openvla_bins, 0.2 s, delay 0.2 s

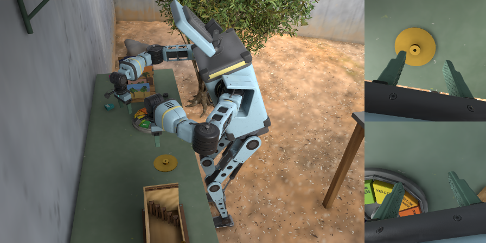R -332 -75 1768, 7 75 66, -69 -44 58, 74. L -120 85 1423, 0 80 60, -14 -60 79, 62. Base. Camera 1071, -1 -80 -61

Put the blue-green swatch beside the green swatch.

111 121 140 128 182 174 171 128 128 128 128 128 128 143 128 128 128
